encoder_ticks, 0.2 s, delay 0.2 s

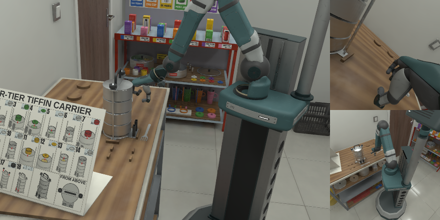R joints 69 26 135 -26 -1, 244 -442 961, 4 -15 -99, 36 -92 15, 29, tips 17 17 108, 16 78 109, 6 44 74. Torso joints 701. Base. Camera 1325 459 1620, -74 -51 -45, -59 80 6
2835,2344,3580,1747,2038,29,17,17,108,16,78,109,6,44,74,701,0,0,2048

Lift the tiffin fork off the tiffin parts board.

2707,2325,3659,1726,2044,17,17,24,106,18,68,108,6,44,74,701,0,0,2048
